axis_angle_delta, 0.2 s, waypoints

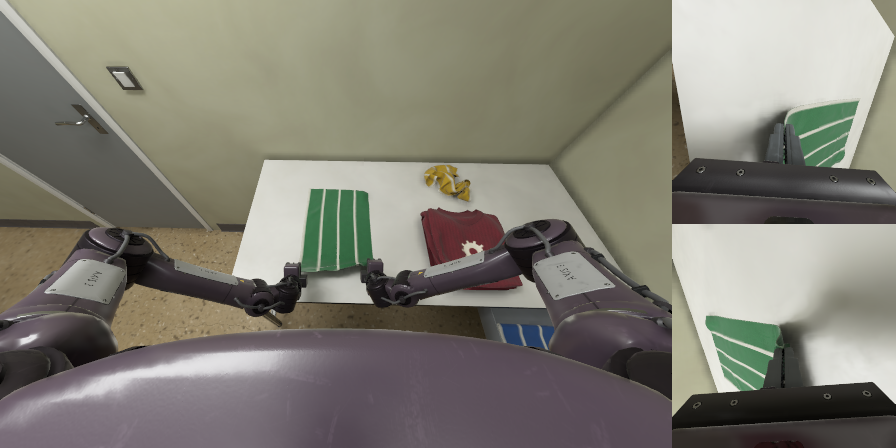R 434 -125 855, 65 0 -76, -76 0 -65, 2. L 417 138 863, 64 0 -76, 76 0 64, 2. Base. Head 0 57. Camera 125 0 1637, 54 0 -84, 0 -100 0

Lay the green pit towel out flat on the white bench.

right position: -1.5 -0.1 -1.3; rotation: -0.18 0.98 0.00 0.7; gripper: 0.0
left position: -1.6 0.0 -1.5; rotation: -0.01 1.00 0.00 1.1; gripper: 0.0
base: 0.0 0.0 0.0
